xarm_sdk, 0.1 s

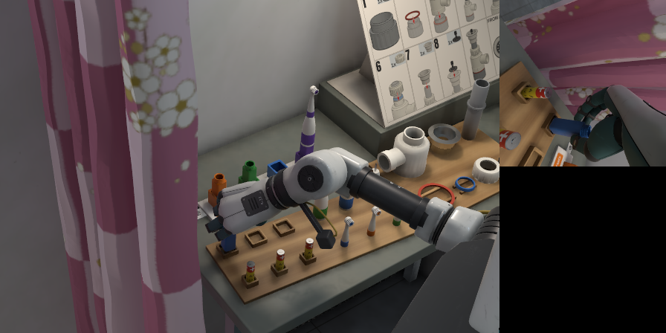R 541 -158 875, 53 -28 -80, 47 88 0, 17, tips 15 29 124, 24 62 125, 7 61 125, -10 40 62, -21 39 56. Base. Camera -25 711 1930, 39 -64 -66, -84 -55 4
arm.set_servo_cartesian([540.8, -158.1, 875.3, -180.0, 36.6, 152.1])
arm.set_gripper_position(151)
arm.move_thumb(15.4, 29.3, 124.0)
arm.move_index(23.9, 61.7, 124.8)
arm.move_middle(6.6, 61.0, 125.2)
arm.move_ring(-9.8, 40.3, 62.0)
arm.move_little(-20.7, 39.0, 55.5)
base.move(0.0, 0.0, 0.0)

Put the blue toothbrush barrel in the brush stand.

arm.set_servo_cartesian([541.4, -179.7, 902.3, -180.0, 36.8, 152.8])
arm.set_gripper_position(21)
arm.move_thumb(17.0, 45.3, 119.3)
arm.move_index(22.7, 54.5, 122.4)
arm.move_middle(6.0, 53.0, 122.0)
arm.move_ring(-9.8, 40.3, 59.9)
arm.move_little(-20.7, 39.0, 53.6)
base.move(-0.1, -0.1, 0.0)
